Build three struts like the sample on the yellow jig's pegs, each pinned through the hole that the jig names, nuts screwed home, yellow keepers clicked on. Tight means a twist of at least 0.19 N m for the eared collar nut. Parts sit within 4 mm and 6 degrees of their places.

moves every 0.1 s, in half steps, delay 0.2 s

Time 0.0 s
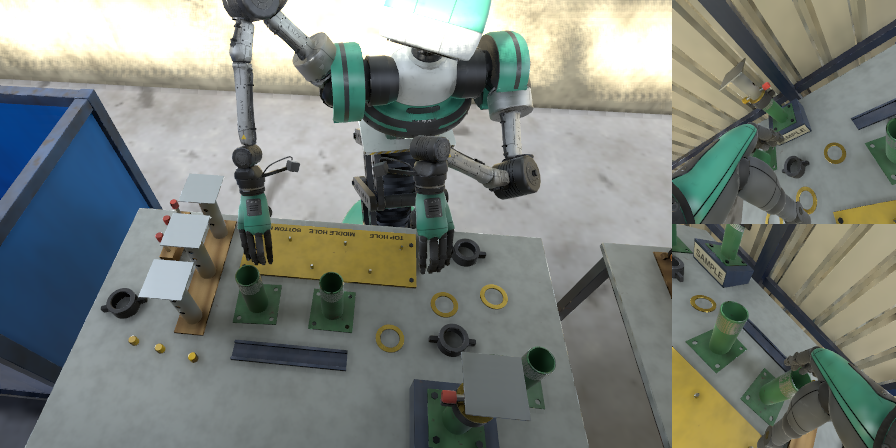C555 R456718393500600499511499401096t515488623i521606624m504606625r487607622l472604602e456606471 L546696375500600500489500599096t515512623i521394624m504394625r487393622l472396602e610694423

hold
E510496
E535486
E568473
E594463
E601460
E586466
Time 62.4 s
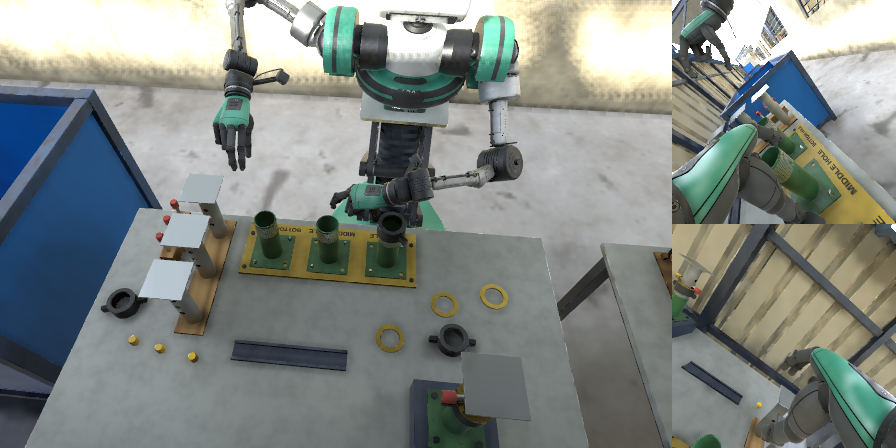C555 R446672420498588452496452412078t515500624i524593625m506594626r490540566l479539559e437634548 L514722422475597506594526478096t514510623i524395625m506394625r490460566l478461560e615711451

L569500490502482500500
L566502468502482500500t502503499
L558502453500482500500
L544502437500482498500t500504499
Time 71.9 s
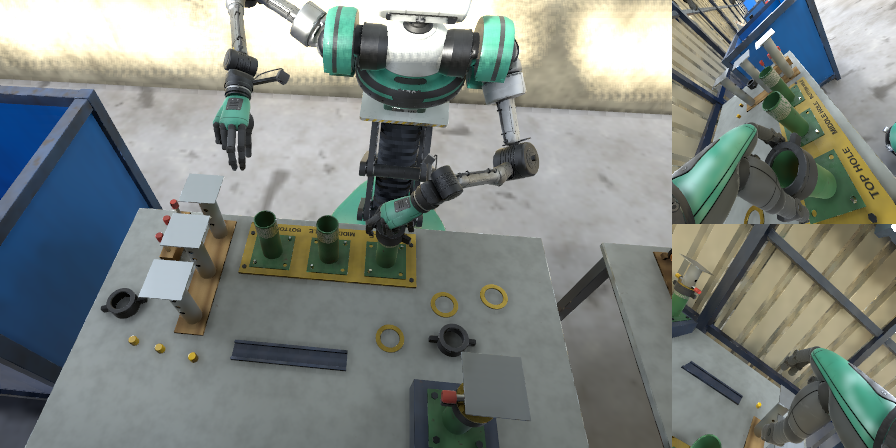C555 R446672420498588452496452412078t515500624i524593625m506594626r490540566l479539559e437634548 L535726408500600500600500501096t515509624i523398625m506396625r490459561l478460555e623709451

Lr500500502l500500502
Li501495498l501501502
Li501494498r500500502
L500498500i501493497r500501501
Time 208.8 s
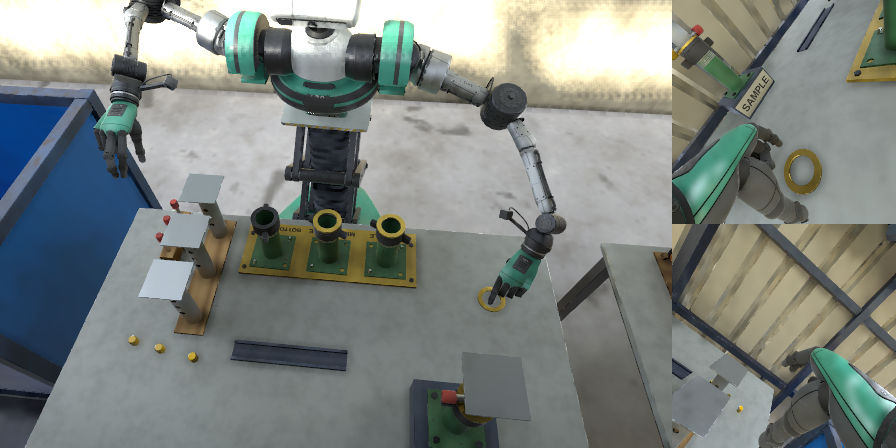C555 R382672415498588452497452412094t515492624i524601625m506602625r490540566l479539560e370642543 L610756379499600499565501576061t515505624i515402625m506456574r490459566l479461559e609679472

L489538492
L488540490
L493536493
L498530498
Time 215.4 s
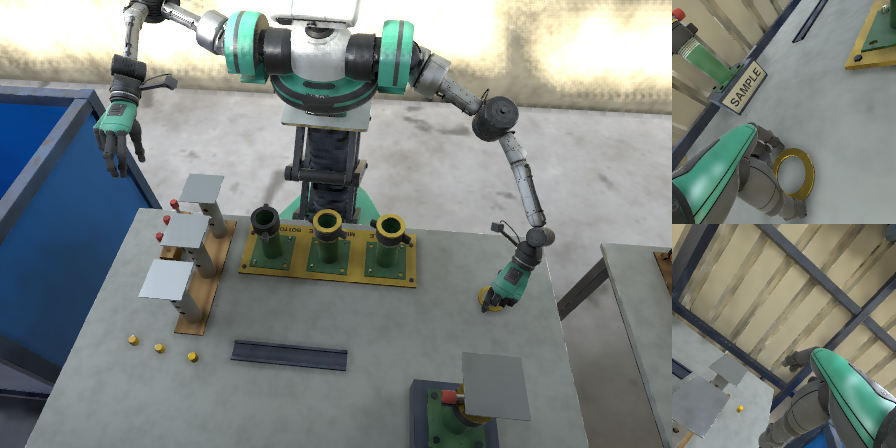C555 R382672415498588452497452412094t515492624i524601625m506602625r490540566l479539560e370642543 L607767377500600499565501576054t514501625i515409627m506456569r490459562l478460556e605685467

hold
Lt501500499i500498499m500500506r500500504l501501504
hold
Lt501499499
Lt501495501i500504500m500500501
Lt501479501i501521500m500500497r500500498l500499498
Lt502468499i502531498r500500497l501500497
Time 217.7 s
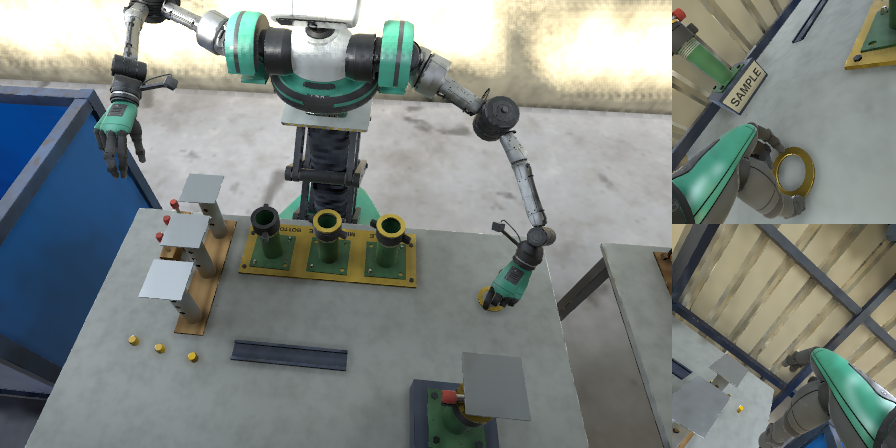C555 R382672415498588452497452412094t515492624i524601625m506602625r490540566l479539560e370642543 L608766377499600499565501576040t515492625i515417624m506456570r490459562l479461557e606685468

L502476500t500497500i500502499
L500474500t500507499i500494497m500500504r500501503l500500503
L498472500t500504495i500497492
L500470500t500502492
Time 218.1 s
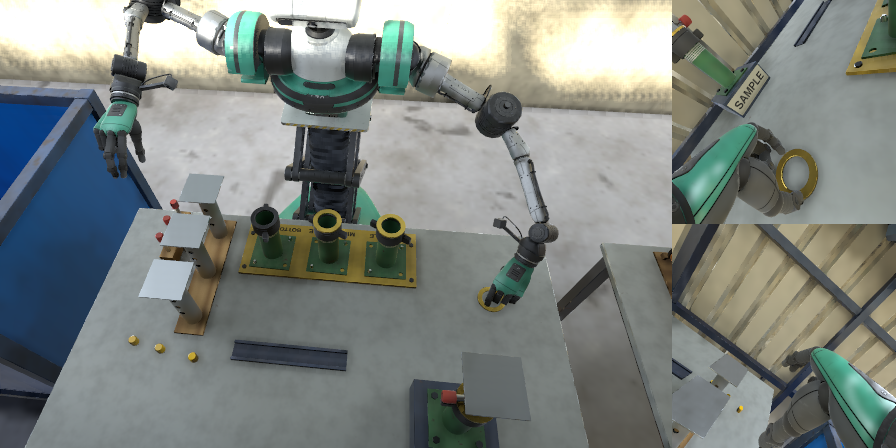C555 R382671415498588452497452412094t515492624i524601625m506602625r490540566l479539560e370642543 L607762378499600499565501576036t515489624i516419623m506457571r490459564l479461557e607682469

L500478500i499502492
L500490500t499497493i500503493
L500498500t500495491i501504493
Lt500495492i501504495
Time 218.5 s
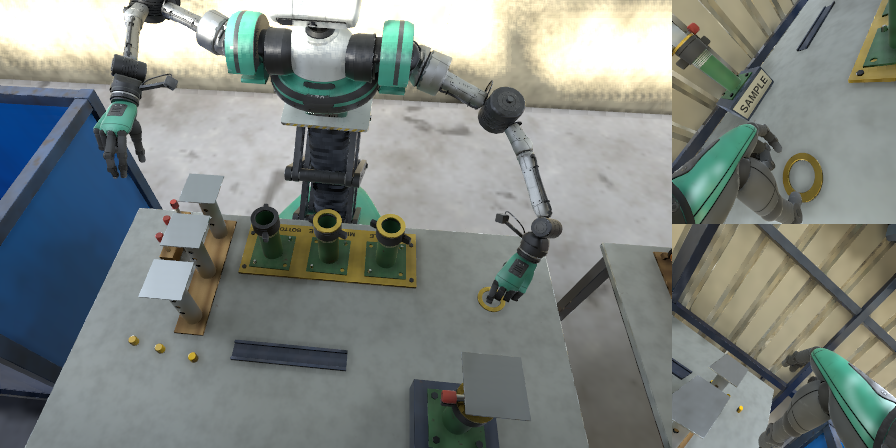C555 R382671415498588452497452412094t515492624i524601625m506602625r490540566l479539560e370642543 L607758377499600499565501576038t515491616i515419613m506456574r491460566l479461560e608680470

Lt501495493i501504497
Lt500502503i499495508
Lt500507511i499488516
Lt499515516i499484516
Lt497516511i500488509
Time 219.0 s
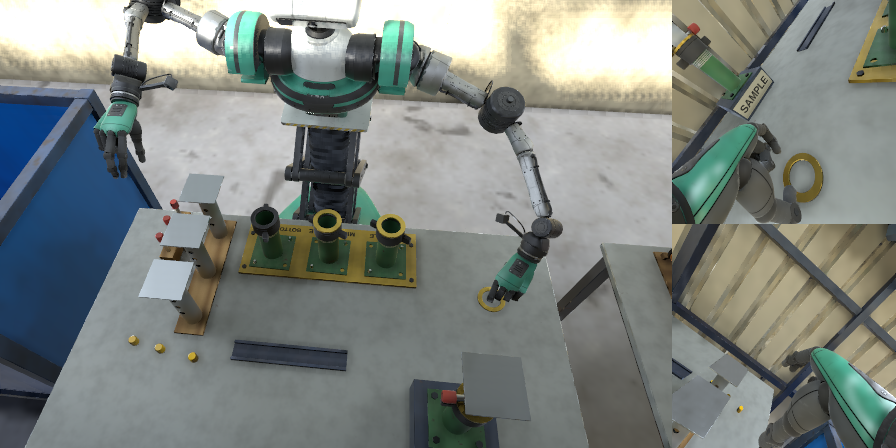C555 R382672415498588452497452412094t515492624i524601625m506602625r490540566l479539560e370642543 L607758377499600499565501576033t516486610i516420613m506456574r491460566l479461560e608680470

Lt502511505i500492502
Lt501504501i500496500
Lt501502500
hold
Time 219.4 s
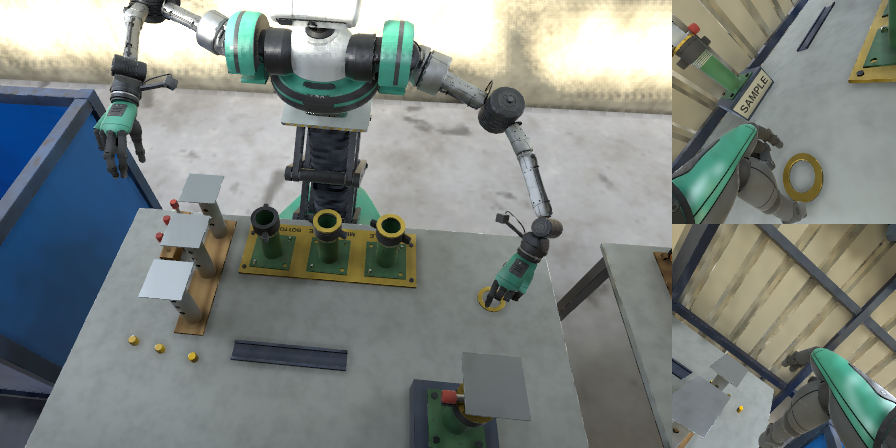C555 R382672415498588452497452412094t515492624i524601625m506602625r490540566l479539560e370642543 L607758377499600499565501576058t515503624i515403625m506456574r491460566l479461560e608680470

hold
hold
L500486500
L500474502
L507482507500502500500
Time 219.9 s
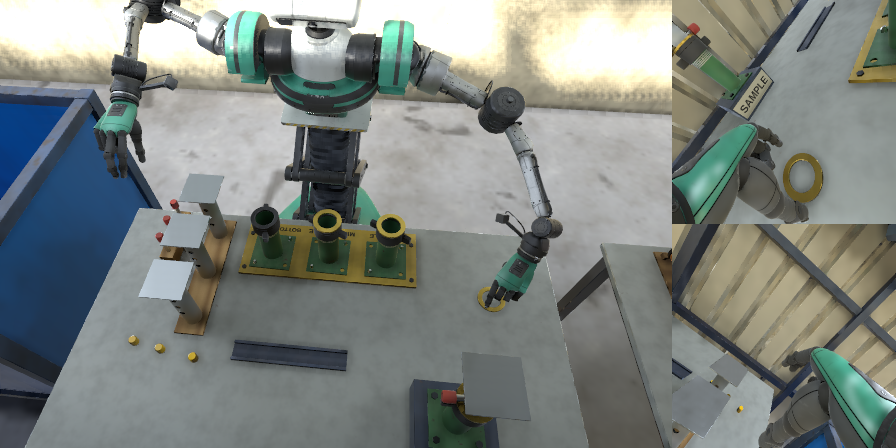C555 R382672415498588452497452412094t515492624i524601625m506602625r490540566l479539560e370642543 L607758377499600499565501576060t515504624i515402625m506456574r491460566l479461560e608680470

L514504514
L514512512500502500500
L507506505500502500500
hold
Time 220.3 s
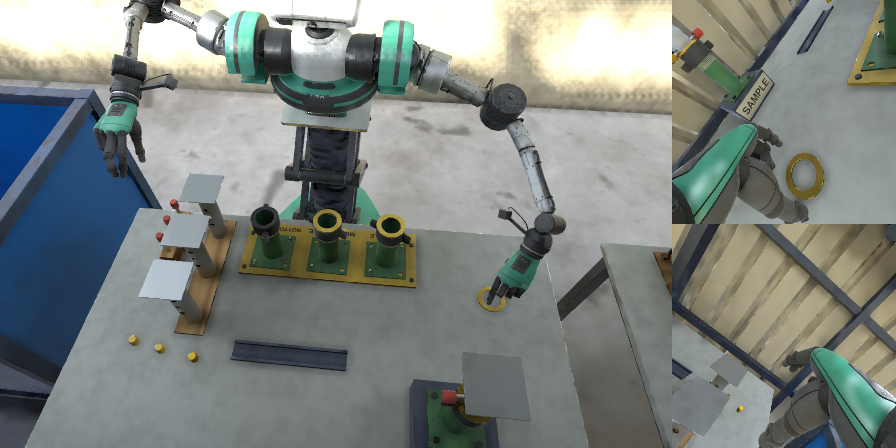C555 R382672415498588452497452412094t515492624i524601625m506602625r490540566l479539560e370642543 L609756379499600499565501576060t515504624i515402625m506456574r491460566l479461560e609679472

L500500500
hold
hold
hold
L495512497
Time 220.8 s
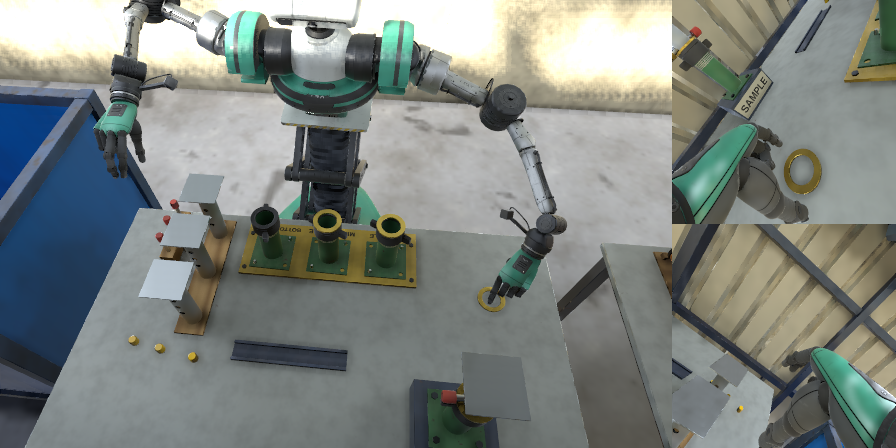C555 R382672415498588452497452412094t515492624i524601625m506602625r490540566l479539560e370642543 L610756379499600499566501575060t515504624i515402625m506456574r491460566l479461560e609679472

L491524493
L489538492
L491542491
L491538493
L495528497
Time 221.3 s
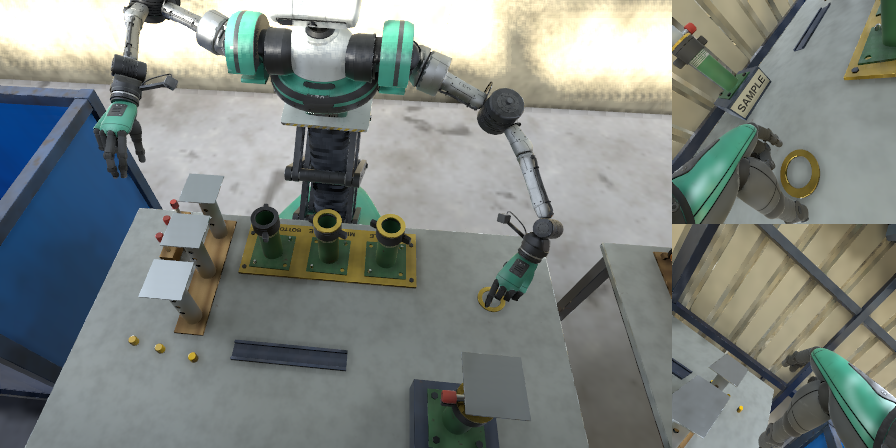C555 R382672415498588452497452412094t515492624i524601625m506602625r490540566l479539560e370642543 L608762378499600499566501575060t515504624i515402625m506456574r491460566l479461560e607683469

L500522500
L500520500
L500514500
hold
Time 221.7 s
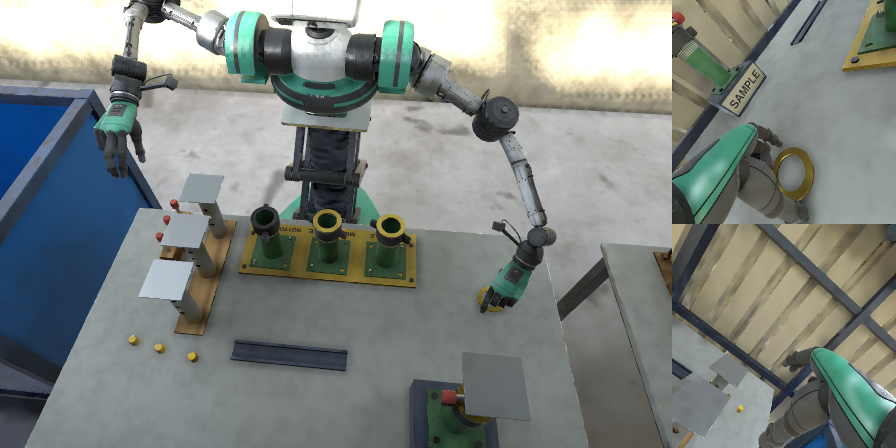C555 R382672415498588452497452412094t515492624i524601625m506602625r490540566l479539560e370642543 L607767377499600499566501575061t515505624i515402625m506456574r491460566l479461560e605686467

hold
hold
Lt499495500i500504500
Lt500490502i500509502
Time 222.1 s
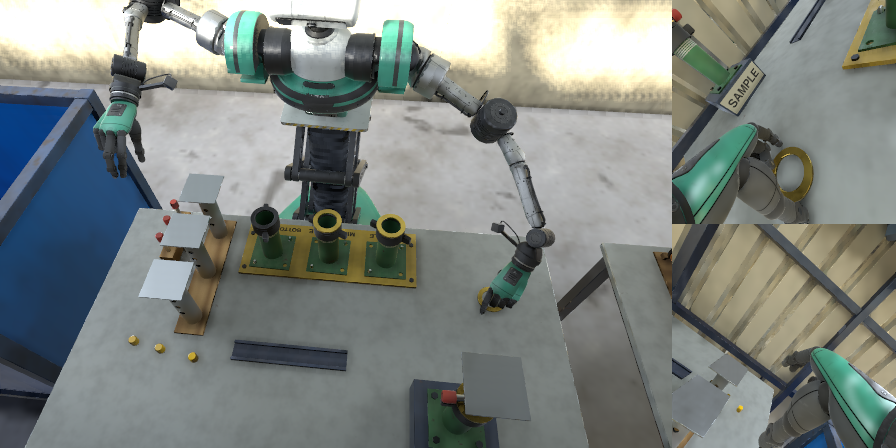C555 R382672415498588452497452412094t515492624i524601625m506602625r490540566l479539560e370642543 L607768377500600500566500575062t515506624i515402625m506456574r491460566l479461560e604686466

Lt500473501i501525501m500500497r500499498l500500498
Lt502457498i503540498r500500497l501500497
Lt502456496i503540495m500500497
Lt502470497i502526497m500500497r500500497l501499497
Lt501481499i501515499m500500497r500500497
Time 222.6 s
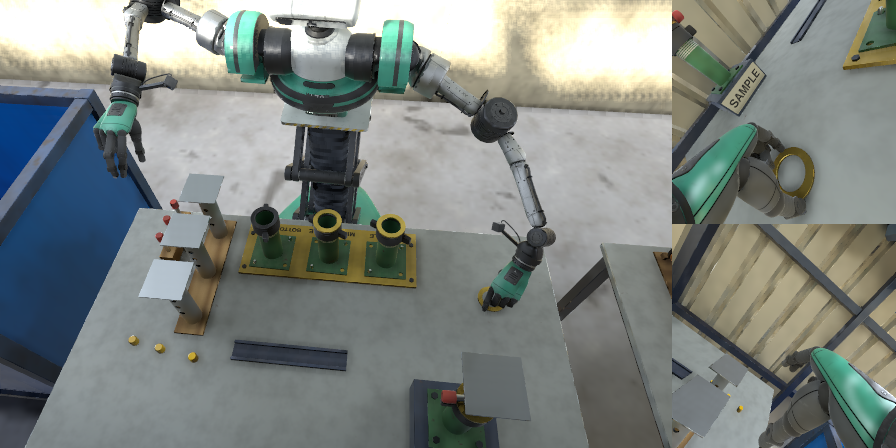C555 R382672415498588452497452412094t515492624i524601625m506602625r490540566l479539560e370642543 L607767377500600499566501575044t515495625i515415627m506456572r491460564l479461557e605686467

Lt501492499i501506499m500500497l500500498
Lt500502499i500496499m500500497r499500497l500500498
Lt500508499i500490499m500500497l500500498
Lt500499500i500499500m500499498r499499499
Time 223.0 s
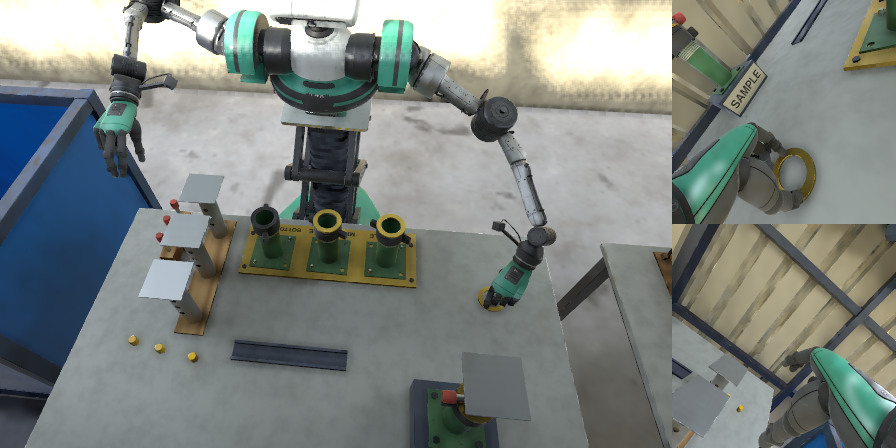C555 R382672415498588452497452412094t515492624i524601625m506602625r490540566l479539560e370642543 L607766377500600498566501575035t515488625i515421626m506456568r491460561l479460555e605686467

Lt501484499i501514499r500498500
Lt502475497i502525496r500498500
Lt502475496i502524495r500499499l500499500
L500516502t502474496i502523495m500500499r500499499l500499499
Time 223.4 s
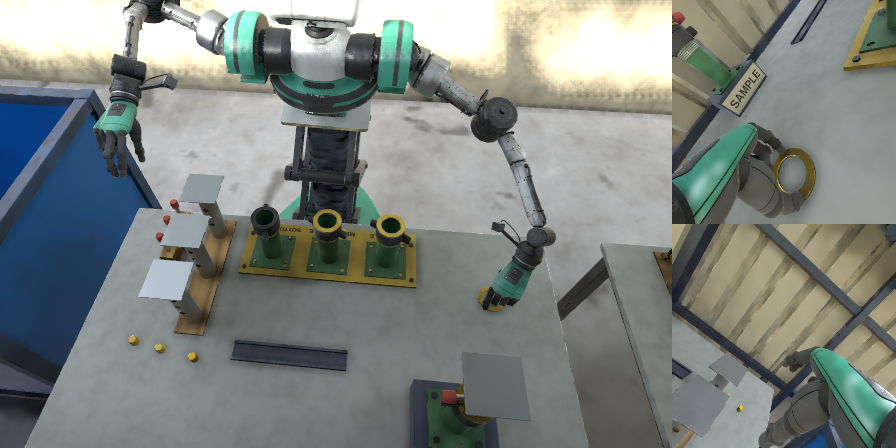C555 R382672415498588452497452412094t515492624i524601625m506602625r490540566l479539560e370642543 L607767377500600499566501575036t514489624i515420626m506456566r490459559l479460553e605686467

L500512502t503473496i503524495
L498506502t503472495i503526495r500499499
L498502502t503471494i503527494m500500499
L498494502t503470494i502528494r500500499
L500486502t503469494i502529493m500500499l500500499
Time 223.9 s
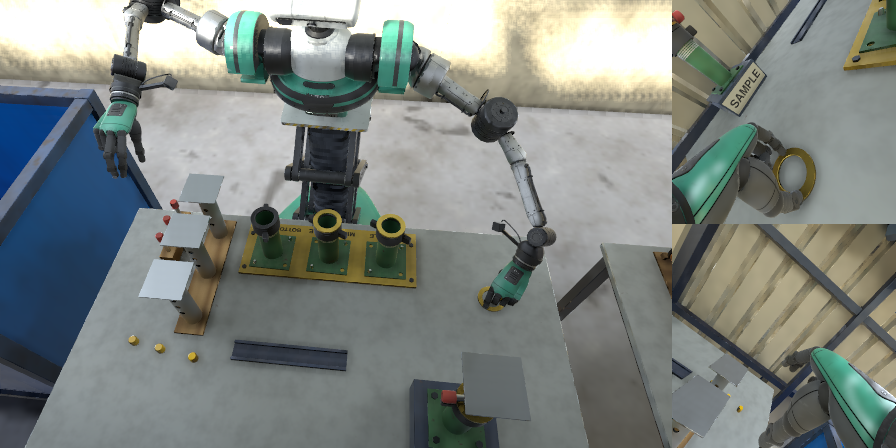C555 R382672415498588452497452412094t515492624i524601625m506602625r490540566l479539560e370642543 L607766377500600499566501575036t515488625i516420626m506455565r490457558l478459552e605686467

L500478502t503468493i502530492r500500499
L500474500t502467493i502531492m500500499
L500472500t503466492i502532491
L500470500
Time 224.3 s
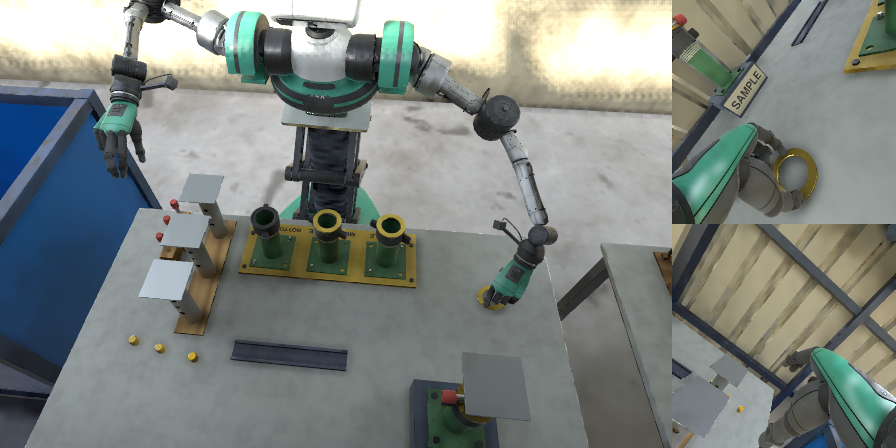C555 R382671415498588452497452412094t515492624i524601625m506602625r490540566l479539560e370642543 L607764377499600499566501575036t515488625i516420626m506455564r490458557l478459552e606684469

L498474500
L500484500
hold
hold
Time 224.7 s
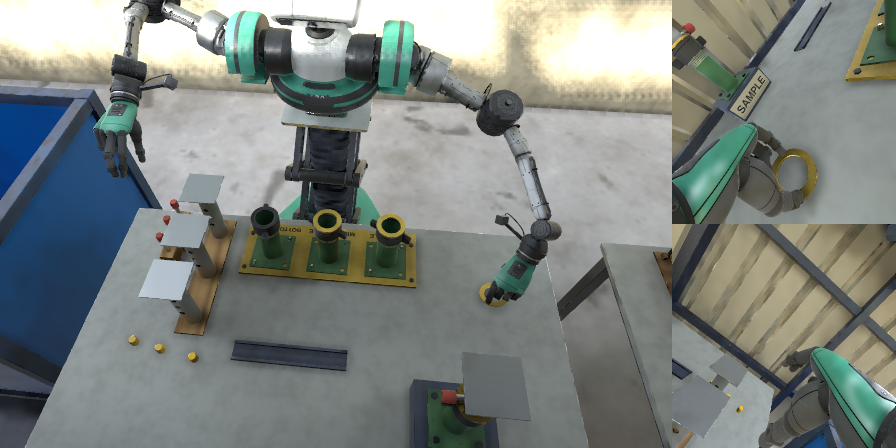C555 R382671415498588452497452412094t515492624i524601625m506602625r490540566l479539560e370642543 L607759377499600499566501575036t516488625i515420625m506455563r490458557l478459551e608682470

hold
L488484504500504500500
L475468508502508500500
L455446510502512500500t501465492m500499499r499499499l500499499
L437430515502516502500
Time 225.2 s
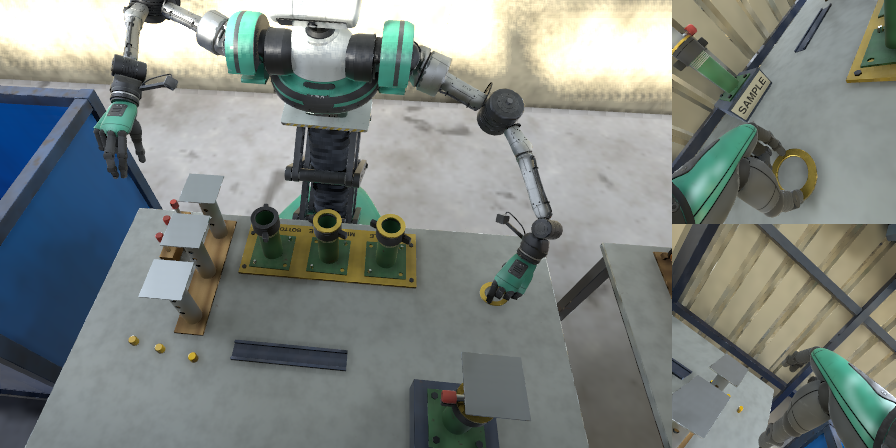C555 R382672415498588452497452412094t515492624i524601625m506602625r490540566l479539560e370642543 L606757378499600499567501574036t516488625i515420625m506455563r490458557l478459551e609680471

L424420517502520502500
L420418519504522501500
L416422520504522501500
L414424520504522501500
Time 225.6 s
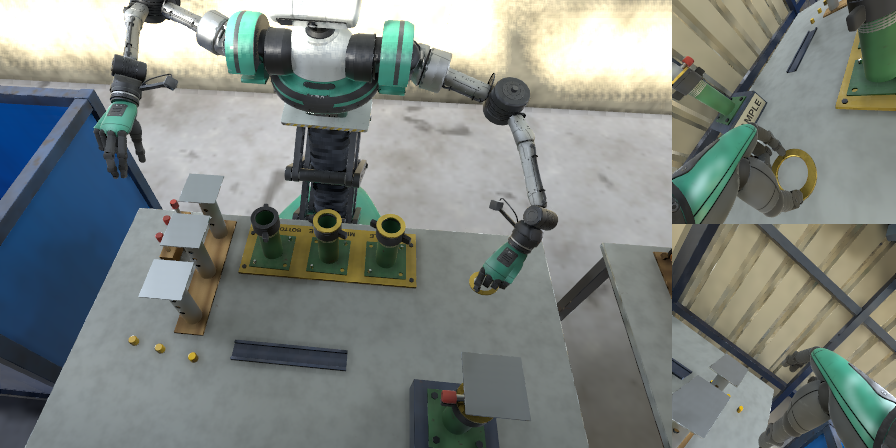C555 R382671415498588452497452412094t515492624i524601625m506602625r490540566l479539560e370642543 L593743381499600501576500565036t515488625i515420625m506454563r489457556l478458551e612674475

L410426521504522501500
L408428521504520501500e499486492
L406432521502520502500e496488486
L406436521502522502500
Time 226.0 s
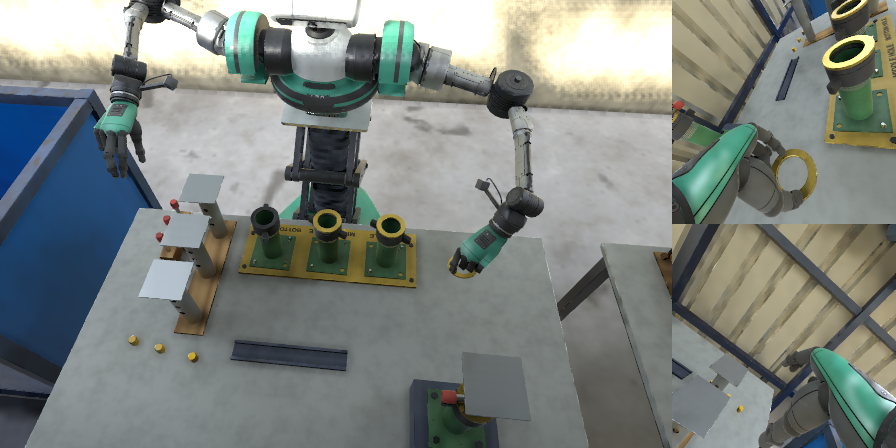C555 R382672415498588452497452412094t515492624i524601625m506602625r490540566l479539560e370642543 L576728385499600503585499553036t515488625i515420625m506454562r489457556l478458551e612671475

L402440522505522503500
L402442522505520503500
L398446525504520501500
L396448525502522502500
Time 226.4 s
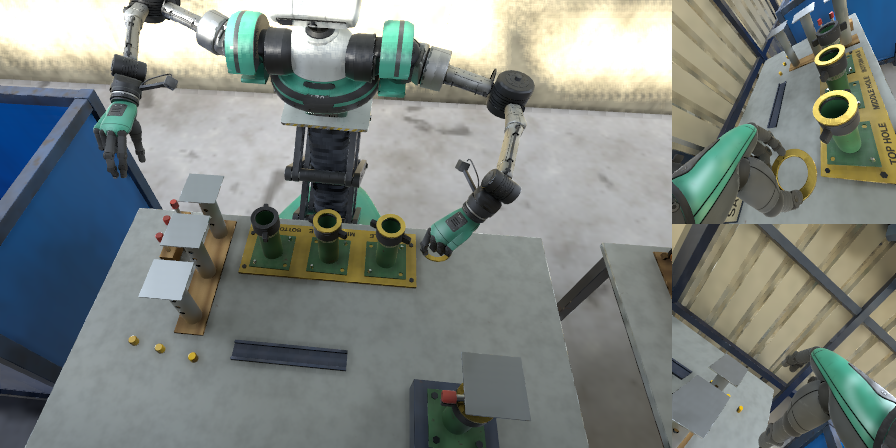C555 R382671415498588452497452412094t515492624i524601625m506602625r490540566l479539560e370642543 L556715389499600505591499541036t515488625i515420625m506454562r489457556l478458551e610671471

L394454525502522502500
L394458525502522502500e466500446
L393464525504520501500
L393468525504520501500t501466492
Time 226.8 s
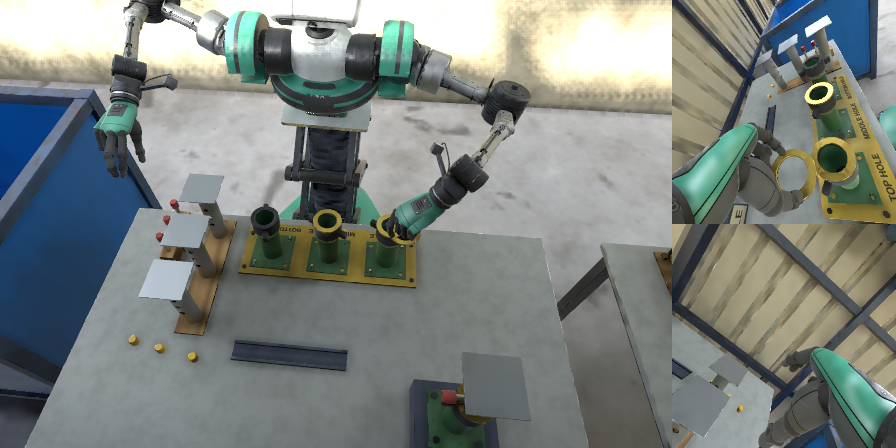C555 R382672415498588452497452412094t515492624i524601625m506602625r490540566l479539560e370642543 L536705395499600507596499526036t515488625i515420625m506454562r489457556l478458551e605672461

L389474526502520502500
L389478526502522502500
L387484528502522502500
L389492528502520502500e432502445
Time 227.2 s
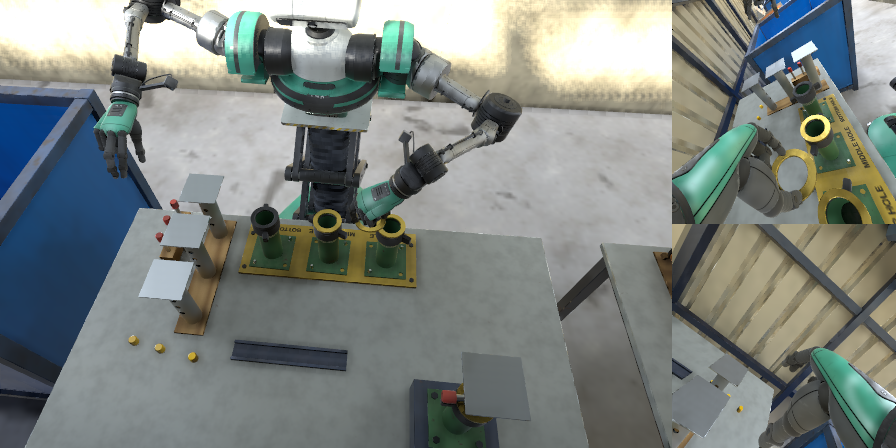C555 R382672415498588452497452412094t515492624i524601625m506602625r490540566l479539560e370642543 L514699400500600509599499512036t514488625i515420625m506454562r489457556l478458551e594673449

L387500526502520502500e428500448
L387504526502520502500
L389512528504522501500
L389518528502522502500
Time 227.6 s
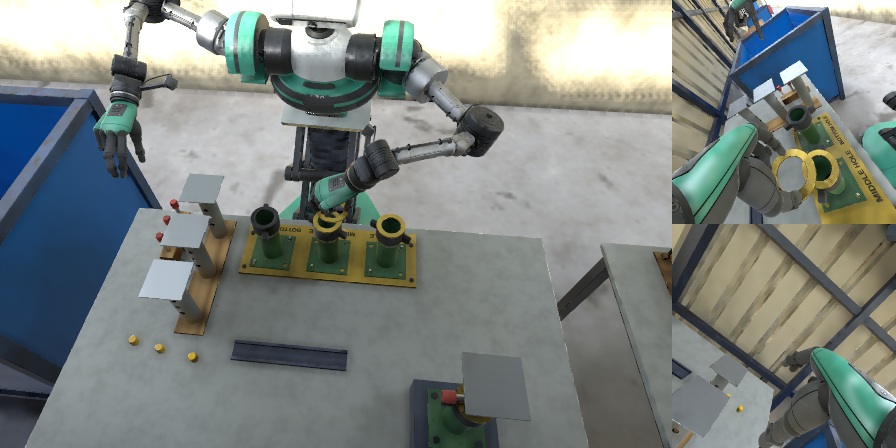C555 R382672415498588452497452412094t515492624i524601625m506602625r490540566l479539560e370642543 L491698405501599511600499497036t513488625i515420625m506454562r489457556l478458551e580674439

L391528528502520502500
L393534527502520502500e410510476
L400542524502520502500e413510482
L408544521500520502500
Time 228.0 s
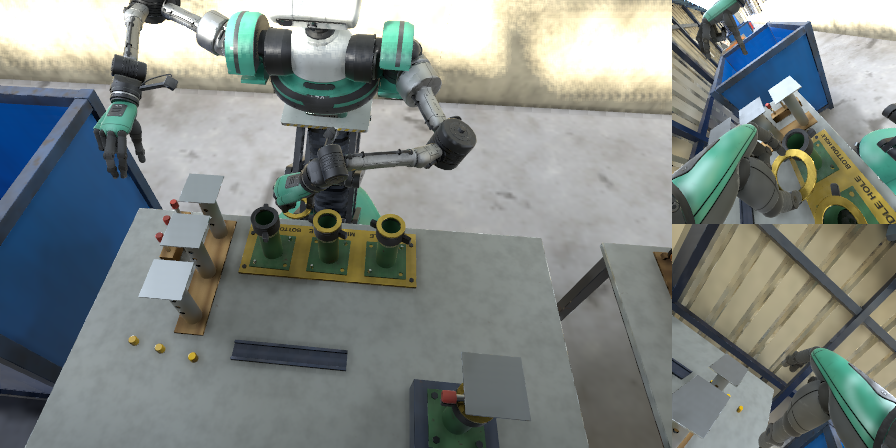C555 R382672415498588452497452412094t515492624i524601625m506602625r490540566l479539560e370642543 L469703411503599514598500482036t513488625i515420625m506454562r489457556l478458551e561676432

L430542518500516502500
L453530513500510502500
L479516505500504502500
L494504501500502502500
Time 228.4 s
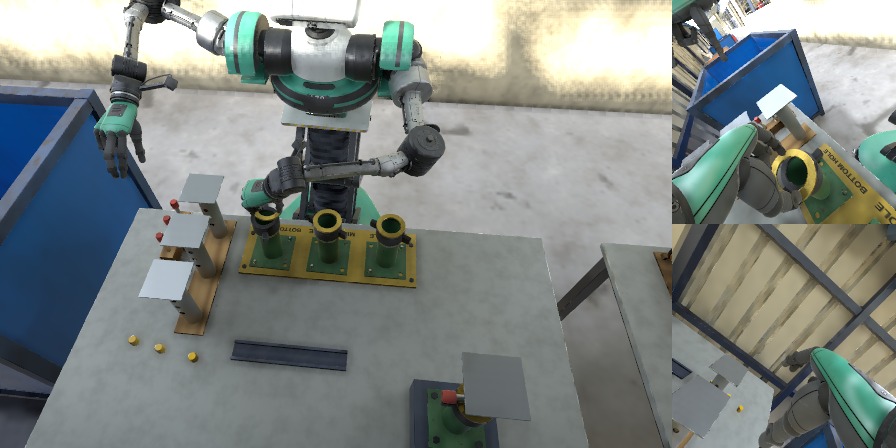C555 R382672415498588452497452412094t515492624i524601625m506602625r490540566l479539560e370642543 L452711415504599514595500470036t513488625i515420625m506454562r489457556l478458551e547679430

hold
hold
hold
L500510502502500498500
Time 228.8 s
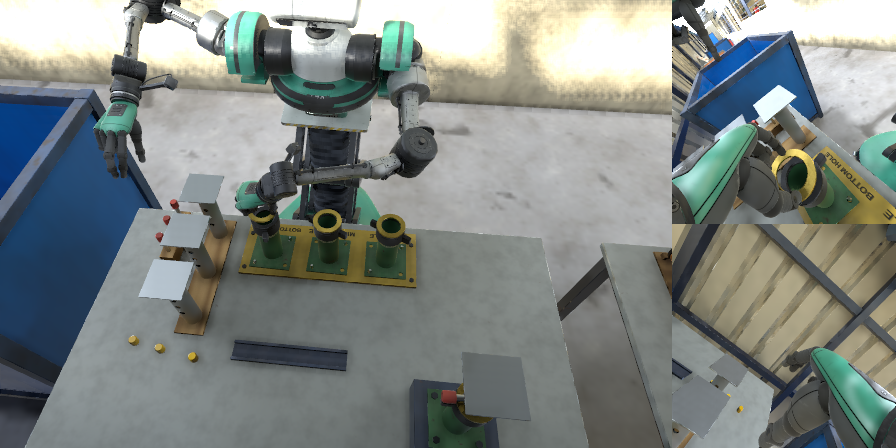C555 R382672415498588452497452412094t515492624i524601625m506602625r490540566l479539560e370642543 L450712416504599515595501468036t513488625i515420625m506454562r489457556l478458551e546680430

L500522502505500495500
L500530502505500495500
L500528502506500497500
L500522502
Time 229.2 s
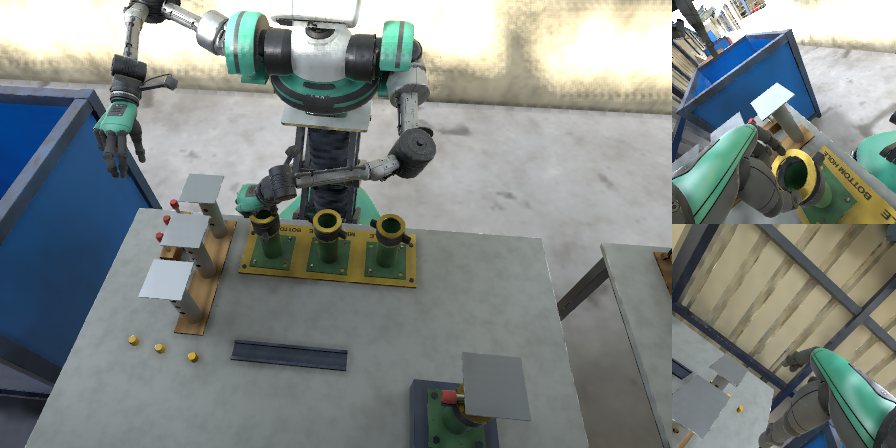C555 R382672415498588452497452412094t515492624i524601625m506602625r490540566l479539560e370642543 L450716416506598517595500468036t513488625i515420625m506454562r489457556l478458551e545681431

L500514500
L500506500t504466492
L500502500
hold
